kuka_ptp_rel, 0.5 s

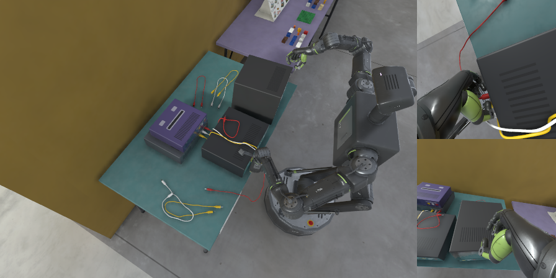R joints 94 94 -61 132 84 -81 78, 380 -338 414, 21 37 -91, 87 -50 -1, 11, tips 17 29 106, 17 66 108, 6 44 74, -10 40 66, -21 39 59. L joints 68 41 -90 100 72 -71 154, 455 109 77, 6 -69 -72, 3 -72 70, 13, tips 16 -26 107, 18 -66 108, 7 -43 69, -10 -41 61, -22 -40 55. Torso joints 454. Base. Camera 524 784 1391, 15 -49 -86, -96 -28 0

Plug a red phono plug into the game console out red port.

R: PTP_REL {A1 0.09, A2 -0.09, A3 0.11, A4 -0.12, A5 0.11, A6 -0.18, A7 -0.06}
R: GRIP(11.0)
L: PTP_REL {A1 5.62, A2 7.27, A3 -0.14, A4 7.37, A5 3.37, A6 -4.46, A7 0.22}
L: GRIP(11.1)
L: SET_thumb({thumb_x 1.2, thumb_y -0.2, thumb_z 0.2})
L: SET_middle({middle_x 0.0, middle_y -0.8, middle_z 3.1})
L: SET_ring({ring_x 0.1, ring_y -0.1, ring_z 1.1})
L: SET_little({little_x -0.6, little_y 0.0, little_z 1.2})
SET_torso({t1 -1.0})
SET_base({forward -0.3, left 0.0, turn_left 0.04})
